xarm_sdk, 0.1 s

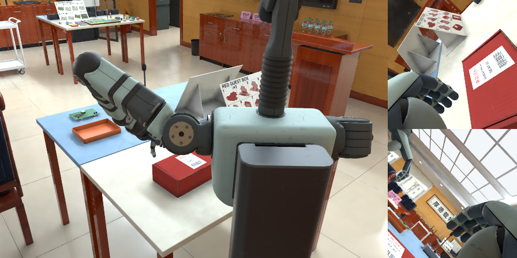R 434 41 958, 50 62 -60, 39 46 80, 50, tips 13 8 105, 18 70 105, 3 70 105, -10 71 102. L 434 317 968, 14 -7 -99, -89 43 -15, 50, tips 12 -8 104, 18 -70 105, 3 -71 106, -11 -71 102. Base. Camera -690 190 1629, 89 -1 -45, 0 -100 2
right.set_servo_cartesian([434.5, 40.6, 958.2, 127.2, -0.5, 140.6])
right.set_gripper_position(524)
right.move_thumb(12.7, 7.9, 104.7)
right.move_index(17.6, 70.2, 105.2)
right.move_middle(3.0, 70.2, 105.0)
right.move_ring(-10.3, 70.7, 101.8)
left.set_servo_cartesian([433.7, 316.9, 967.5, -171.2, -0.2, -115.7])
left.set_gripper_position(530)
left.move_thumb(12.4, -7.7, 104.5)
left.move_index(17.5, -70.4, 105.4)
left.move_middle(3.1, -70.8, 105.5)
left.move_ring(-10.7, -71.1, 102.4)
base.move(0.0, 0.0, 0.0)

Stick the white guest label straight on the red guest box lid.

right.set_servo_cartesian([435.9, 40.1, 957.6, 127.2, -0.6, 140.6])
right.set_gripper_position(527)
right.move_thumb(12.7, 7.7, 104.7)
right.move_index(17.5, 70.2, 105.2)
right.move_middle(3.1, 70.4, 105.0)
right.move_ring(-10.2, 71.6, 101.8)
left.set_servo_cartesian([435.5, 316.0, 966.7, -171.4, -0.1, -115.7])
left.set_gripper_position(526)
left.move_thumb(13.0, -8.3, 104.9)
left.move_index(17.3, -70.6, 105.2)
left.move_middle(3.5, -70.6, 105.4)
left.move_ring(-10.9, -71.2, 101.9)
base.move(0.1, 0.0, 0.0)
